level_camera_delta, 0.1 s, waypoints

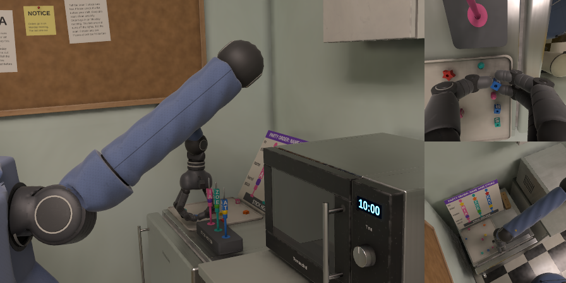R -83 571 1642, -6 100 -2, -97 -6 -23, 6, tips 0 -16 159, 15 8 159, -15 16 160. Base. Camera 597, -1 18 98, 100 5 0

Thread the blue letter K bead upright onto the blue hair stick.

R500493500500500500494t500503499i500501500m500497499 B500500500
